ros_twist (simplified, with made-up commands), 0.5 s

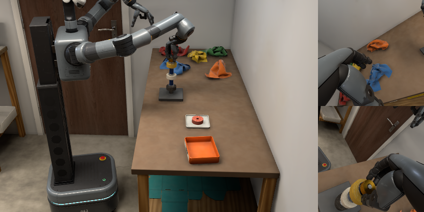R 584 -165 237, 1 0 -100, -34 94 0, 31, tips 17 23 123, 26 71 125, 6 70 125, -14 42 56. L 462 131 351, 0 0 -100, -100 0 0, 96, tips 17 13 122, 29 -106 123, 6 -107 125, -13 -40 67. Camera 187 -1934 934, 16 86 -48, 98 -18 0

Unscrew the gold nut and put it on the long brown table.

right_twist: {linear: {x: -0.003, y: -0.001, z: -0.002}, angular: {x: 0.02, y: 0.01, z: -1.85}}
right_gripper: {position: 0.041}
right_thumb: {thumb_x: 0.000, thumb_y: -0.006, thumb_z: 0.000}
right_index: {index_x: 0.000, index_y: 0.004, index_z: 0.000}
right_middle: {middle_x: 0.000, middle_y: 0.006, middle_z: 0.000}
right_ring: {ring_x: 0.000, ring_y: -0.004, ring_z: 0.019}
left_twist: {linear: {x: 0.000, y: -0.001, z: 0.000}, angular: {x: 0.00, y: 0.00, z: 0.00}}
left_gripper: {position: 0.096}
left_thumb: {thumb_x: 0.000, thumb_y: 0.000, thumb_z: 0.000}
left_index: {index_x: 0.000, index_y: 0.000, index_z: 0.000}
left_middle: {middle_x: 0.000, middle_y: 0.000, middle_z: 0.000}
left_ring: {ring_x: 0.000, ring_y: 0.000, ring_z: 0.000}
